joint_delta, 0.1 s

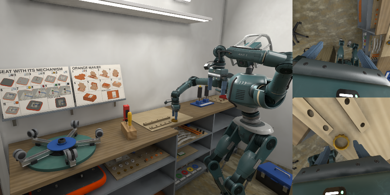R joints 77 69 -95 103 81 -74 41, 419 -363 833, -1 0 -100, -10 -99 0, 73. L joints 144 38 -120 91 130 -97 44, 430 213 1202, 0 0 -100, 0 -100 0, 110. Torso joints 383. Base. Camera 1038 1065 1408, -23 -94 -25, -97 24 1

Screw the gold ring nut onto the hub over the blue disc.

R477490492485486528501500 L500500500502499501501500 T501 B500500500
